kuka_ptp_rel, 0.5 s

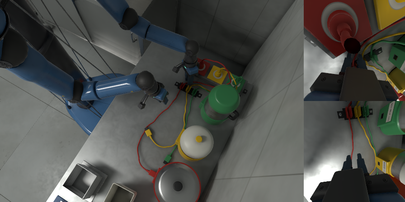R joints -19 6 104 -3 -91 -59, 520 -81 108, 33 5 -94, 92 -22 31, 20. L joints -6 27 58 15 -76 41, 616 97 18, 13 -27 -95, 59 -75 29, 20. Torso joints 757. Base. Camera 609 -449 1174, -12 31 -94, 96 28 -4

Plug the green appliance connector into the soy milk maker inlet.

R: PTP_REL {A1 0.08, A2 -0.17, A3 0.36, A4 0.05, A5 -0.15, A6 -0.07}
L: PTP_REL {A1 -2.06, A2 -0.87, A3 6.15, A4 -3.06, A5 -5.02, A6 -5.64}
L: GRIP(26.5)
SET_base({forward 0.1, left 0.2, turn_left 0.04})
